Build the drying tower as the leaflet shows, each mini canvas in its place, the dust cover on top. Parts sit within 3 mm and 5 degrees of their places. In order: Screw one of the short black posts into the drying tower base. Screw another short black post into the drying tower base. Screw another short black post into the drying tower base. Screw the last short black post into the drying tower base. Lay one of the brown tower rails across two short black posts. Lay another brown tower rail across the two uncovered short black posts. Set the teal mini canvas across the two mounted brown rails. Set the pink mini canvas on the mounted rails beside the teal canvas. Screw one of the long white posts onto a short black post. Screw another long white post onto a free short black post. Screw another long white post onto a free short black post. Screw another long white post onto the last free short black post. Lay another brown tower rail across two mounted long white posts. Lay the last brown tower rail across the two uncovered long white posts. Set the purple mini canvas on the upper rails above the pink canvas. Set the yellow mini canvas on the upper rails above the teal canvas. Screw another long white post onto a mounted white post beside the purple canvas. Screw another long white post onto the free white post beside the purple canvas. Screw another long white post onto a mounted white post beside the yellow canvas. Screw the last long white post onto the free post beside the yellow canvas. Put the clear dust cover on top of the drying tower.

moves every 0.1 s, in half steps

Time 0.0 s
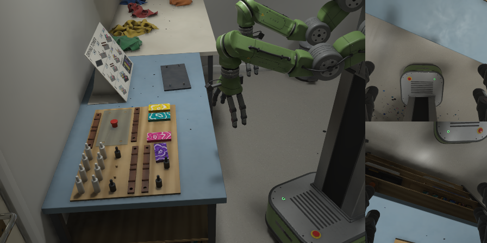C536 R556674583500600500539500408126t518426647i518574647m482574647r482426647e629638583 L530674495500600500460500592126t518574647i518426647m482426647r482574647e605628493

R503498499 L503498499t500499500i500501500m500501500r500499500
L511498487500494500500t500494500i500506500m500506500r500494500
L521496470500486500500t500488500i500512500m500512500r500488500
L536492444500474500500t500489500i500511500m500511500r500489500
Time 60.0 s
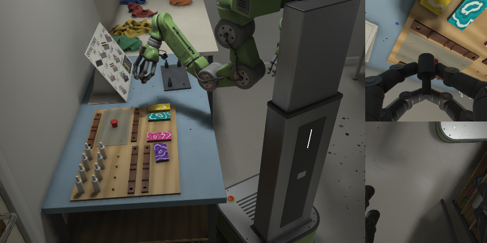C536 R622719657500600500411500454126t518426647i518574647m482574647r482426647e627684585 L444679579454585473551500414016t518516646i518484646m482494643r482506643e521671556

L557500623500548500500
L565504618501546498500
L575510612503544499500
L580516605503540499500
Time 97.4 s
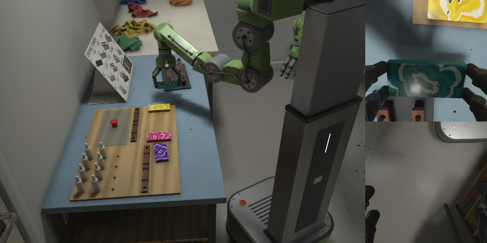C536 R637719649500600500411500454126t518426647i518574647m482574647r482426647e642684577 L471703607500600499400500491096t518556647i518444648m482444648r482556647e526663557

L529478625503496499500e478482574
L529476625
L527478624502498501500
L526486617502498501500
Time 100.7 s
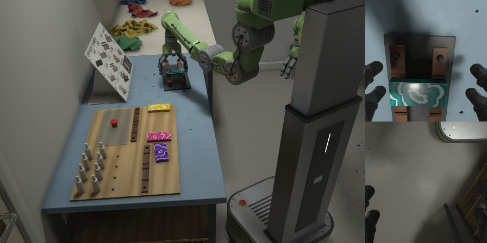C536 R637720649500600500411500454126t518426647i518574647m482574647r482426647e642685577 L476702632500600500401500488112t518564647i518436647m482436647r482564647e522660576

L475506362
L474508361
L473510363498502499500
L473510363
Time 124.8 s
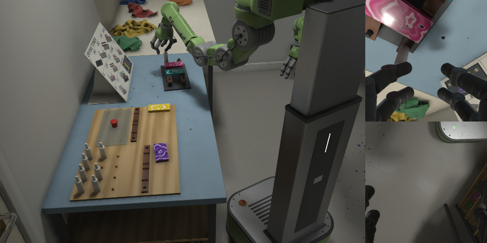C536 R637720649500600500411500454126t518426647i518574647m482574647r482426647e642685577 L459687667472590534424500435036t518526647i518474647m482475646r482525646e517663588

L471504362498466499500
L471506362498464499500
L471506362498460499500
L471506362498456499500
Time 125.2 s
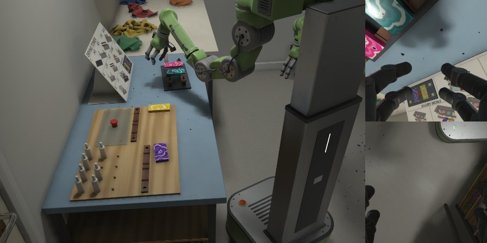C536 R637719649500600500411500454126t518426647i518574647m482574647r482426647e642685577 L453688639465590526442501418037t518526647i518474647m482474646r482526646e518673574

L471506362498454499500
L471506362497454496500
L470504364497452496500
L470504364498450499500
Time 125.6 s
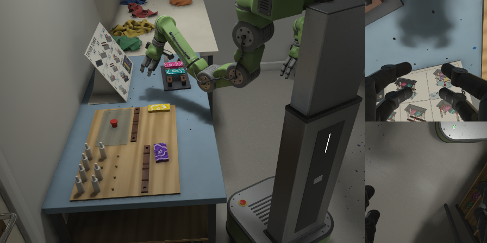C536 R637719649500600500411500454126t518426647i518574647m482574647r482426647e642685577 L447689611460591513471501404037t518526647i518474647m482474646r482526646e520678562

L471506362498448499500
L471506362498448499500
L471504362498448499500
L470504364498448499500
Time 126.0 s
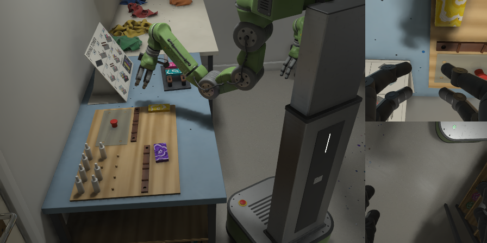C536 R637719649500600500411500454126t518426647i518574647m482574647r482426647e642685577 L442690586458591501502502400037t518526647i518474647m482474646r482526646e520680553

L468504363498446499500
L469506361498446499500
L469504361498446499500
L470504364498448499500
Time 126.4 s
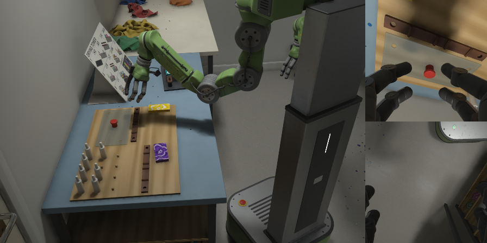C536 R637719649500600500411500454126t518426647i518574647m482574647r482426647e642685577 L434692554462591483543501410037t518526647i518474647m482474646r482526646e517680545

L470504364498450499500
L470504364498450499500
L470504364498450499500
L470502364497452501500
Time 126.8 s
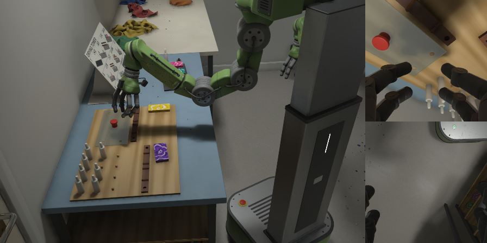C536 R637719649500600500411500454126t518426647i518574647m482574647r482426647e642685577 L429693530470591473568500427037t518526647i518474647m482474646r482526646e510678538

L470502364499456502500
L471502362499456502500
L471502362500458500500
L471502362500462500500
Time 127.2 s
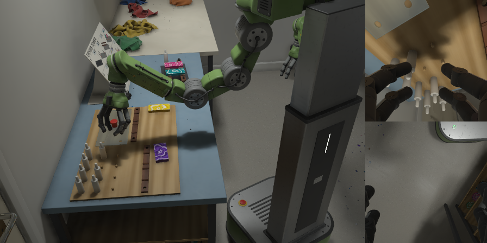C536 R637719649500600500411500454126t518426647i518574647m482574647r482426647e642685577 L422694502481591464588500453037t518526647i518474647m482474646r482526646e500673528

L472502364499464502500
L471502366499466502500
L472502369499472502500
L475500377499476502500
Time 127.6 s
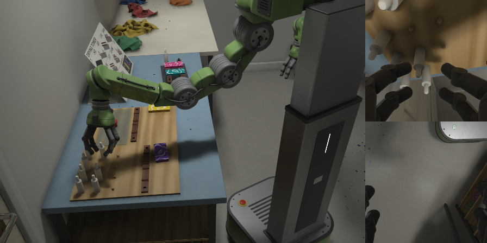C536 R637719649500600500411500454126t518426647i518574647m482574647r482426647e642685577 L416695470492592461598499479037t518526647i518474647m482474646r482526646e490664515

L480500404499482502500
L486498433499488502500
L494498466
hold
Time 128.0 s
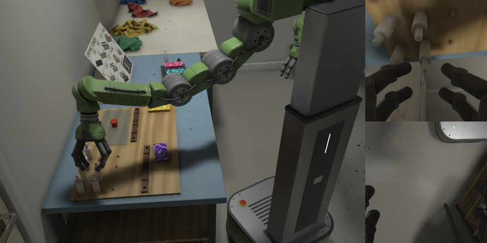C536 R637719649500600500411500454126t518426647i518574647m482574647r482426647e642685578 L412695455496592460599499489037t518526647i518474647m482474646r482526646e485655507

hold
hold
L500500500
hold
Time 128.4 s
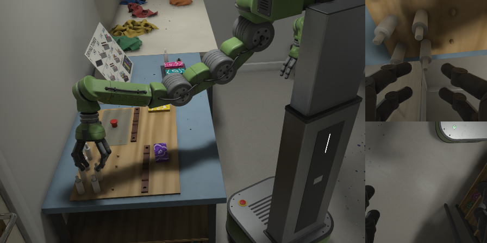C536 R637719649500600500411500454126t518426647i518574647m482574647r482426647e642685577 L412695455496592460599500488037t518526647i518474647m482474646r482526646e485656507

L502506496
L501520489
L500538482
L498550477499500502500
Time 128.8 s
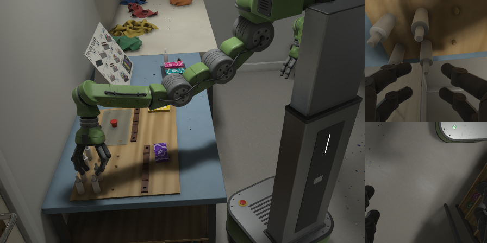C536 R637719649500600500411500454126t518426647i518574647m482574647r482426647e642685577 L412698453496592460599500488037t518526647i518474647m482474646r482526646e485656506

L501554476
L500544478
L500528487
L501510494
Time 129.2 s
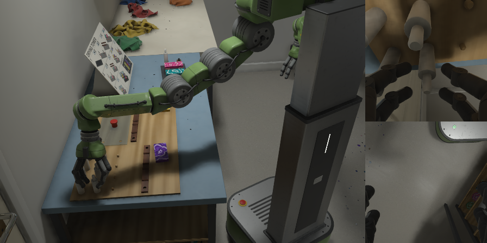C536 R637719649500600500411500454126t518426647i518574647m482574647r482426647e642685577 L411709449495591460599500488037t518526647i518474647m482474646r482526646e485655504

hold
hold
L504498502
hold
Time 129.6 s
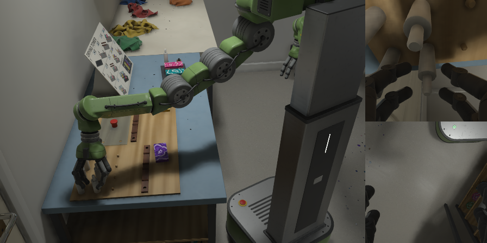C536 R637719649500600500411500454126t518426647i518574647m482574647r482426647e642685577 L411709448495591460599500488037t518526647i518474647m482474646r482526646e485656504

hold
Lt500495500i500504500m500504500r500496500
Lt500490500i500510500m500509500r500491500
Lt500488500i500512500m500511500r500489500
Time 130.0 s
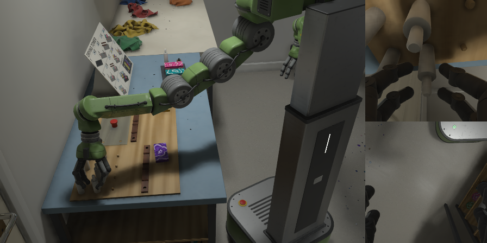C536 R637719649500600500411500454126t518426647i518574647m482574647r482426647e642685577 L411710449495591460599500488028t518521647i518477647m482478646r482522646e485656504

Lt500498499i500503499m500503499r500497499
Lt500495498i500508497m500508498r500492498
Lt500490496i500514494m500512495r500488495
Lt500488496i500516494m500514495r500486495
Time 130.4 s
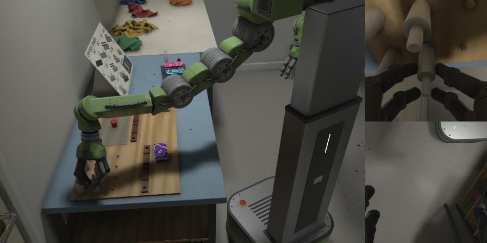C536 R637719649500600500411500454126t518426647i518574647m482574647r482426647e642685577 L411710449495591460599500488017t518516646i518483646m482488644r482512644e485656504

Lm500510496r500490496
Lt500489496i500516494
hold
hold
L503478499
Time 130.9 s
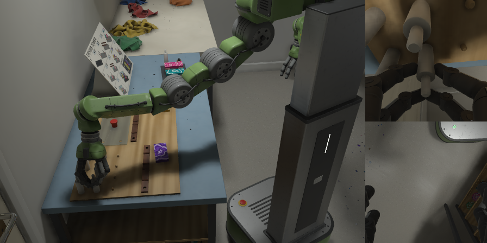C536 R637719649500600500411500454126t518426647i518574647m482574647r482426647e642685577 L411709449495591460599500488016t518515646i518483646m482494642r482506642e485656504

L504454502
L506424514500502500500
L512406535500506500500
L522402564500512500500
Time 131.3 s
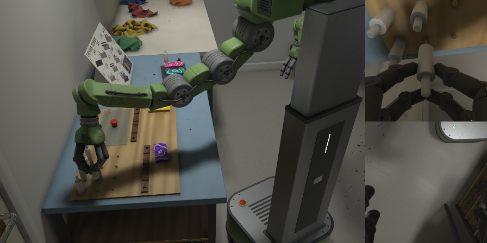C536 R637719649500600500411500454126t518426647i518574647m482574647r482426647e642685577 L412694453493591460599501485016t518515646i518483646m482494642r482506642e486656505

L532416591501516498500
L538436611501522498500
L540452621501526498500
L543468627501530498500
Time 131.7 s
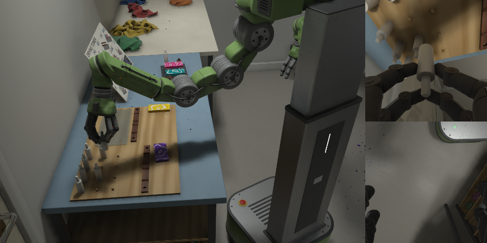C536 R637719649500600500411500454126t518426647i518574647m482574647r482426647e642685577 L420681476486591461595501469016t518515646i518483646m482494642r482506642e491662515

L543478627501532498500
L542488629501536498500
L542492629499538497500
L544496630499540497500
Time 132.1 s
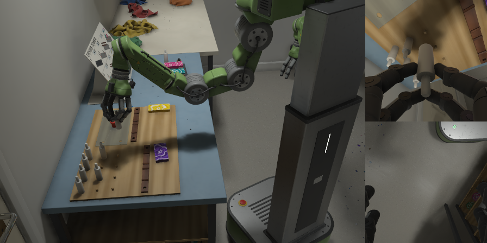C536 R637719649500600500411500454126t518426647i518574647m482574647r482426647e642685577 L427679499478591465586501448016t518515646i518483646m482494642r482506642e502668528

L545500628501542498500
L543504627502544496500
L543506627502546496500
L543508627501548498500
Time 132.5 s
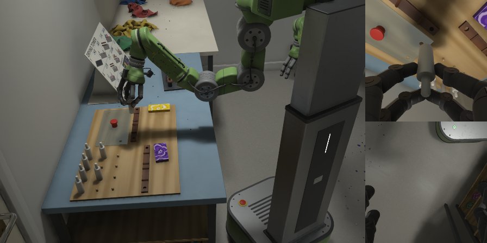C536 R637719649500600500411500454126t518426647i518574647m482574647r482426647e642685577 L435679526469591473566500425016t518515646i518483646m482494642r482506642e514671537

L543508627501548498500
L543508627501550498500
L544506630501550498500
L542506629503550499500
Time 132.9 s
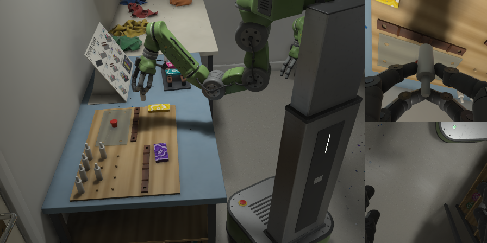C536 R637719649500600500411500454126t518426647i518574647m482574647r482426647e642685577 L443681552462591485537500407016t518515646i518483646m482494642r482506642e522674544

L543506627503552499500
L543508627501552498500
L541508626500552500500
L541508626500552500500
